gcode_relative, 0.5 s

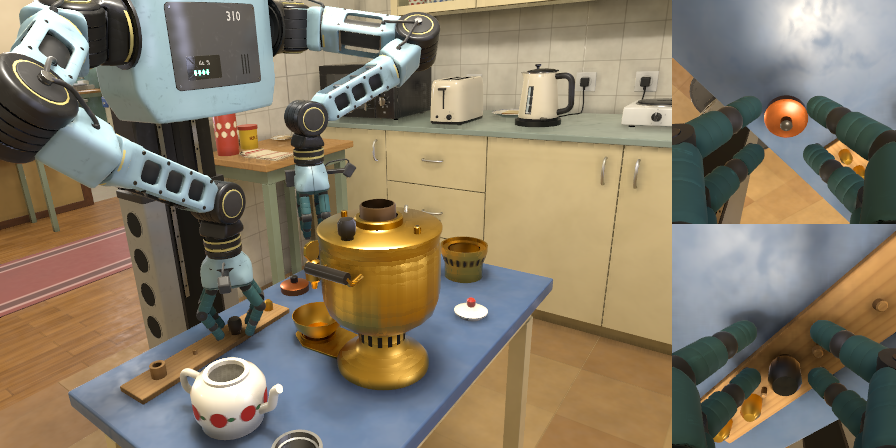R 262 -152 37, 0 0 -100, -64 -77 0, 33, tips 19 -25 131, 19 25 131, -19 25 131, -19 -25 131. L 232 97 131, 0 0 -100, 77 -64 0, 28, tips 19 22 131, 19 -22 131, -19 -22 131, -19 22 131. Base. Camera 910 -620 476, -62 72 -33, 77 64 -6

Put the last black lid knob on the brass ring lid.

T1 G91 G1 X0.0 Y0.0 Z0.0 A0.0 B0.0 C0.0 S8.0
T1 M100 (thumb) 0.0 14.0 0.0
T1 M100 (index) 0.0 -12.1 0.1
T1 M100 (middle) 0.0 -20.3 -6.0
T1 M100 (ring) 0.0 18.5 -5.9
T2 G91 G1 X0.0 Y0.0 Z0.0 A0.0 B0.0 C0.0 S27.4
